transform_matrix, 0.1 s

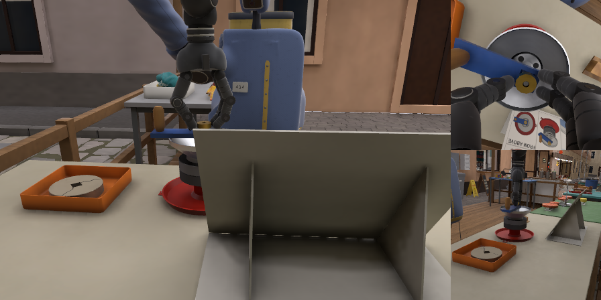R 750 -54 998, -1 1 -100, -44 90 2, 35, tips 0 -30 177, 15 28 178, -15 28 178. Base. Camera 1488 136 1185, -93 -17 -32, -18 98 0
matrix: -0.897 -0.443 -0.012 0.750 -0.443 0.897 0.012 -0.054 0.006 0.016 -1.000 0.998; gripper: 0.035; thumb: 0.000 -0.030 0.177; index: 0.015 0.028 0.178; middle: -0.015 0.028 0.178
base: 0.000 0.000 0.000

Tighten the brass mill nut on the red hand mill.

matrix: -0.639 -0.769 -0.009 0.749 -0.769 0.639 0.008 -0.054 0.000 0.011 -1.000 0.998; gripper: 0.036
